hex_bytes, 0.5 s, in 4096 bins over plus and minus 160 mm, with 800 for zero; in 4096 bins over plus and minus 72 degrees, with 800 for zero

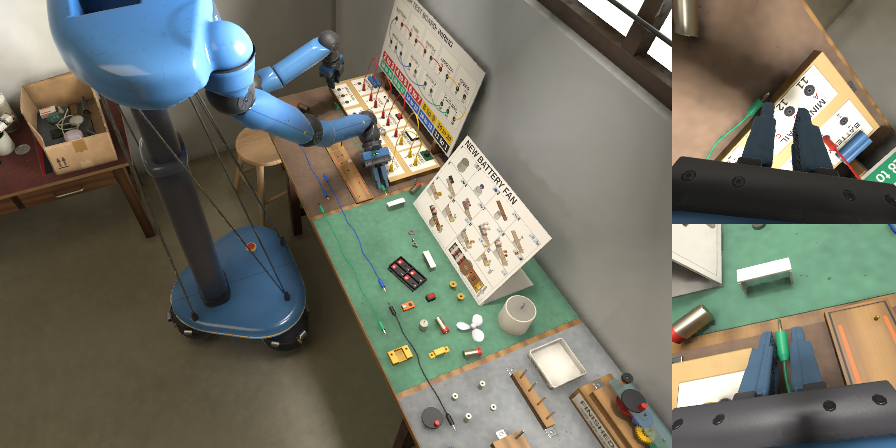R 165 1320 1176, 26 64 -72, -94 0 -34, 17. L -5 1235 1629, 8 96 26, 54 -26 80, 21. Base. Camera 1339, 0 80 61, 100 0 0

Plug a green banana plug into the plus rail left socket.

8038007F88017FB802F99800800800800800800C5F800800800
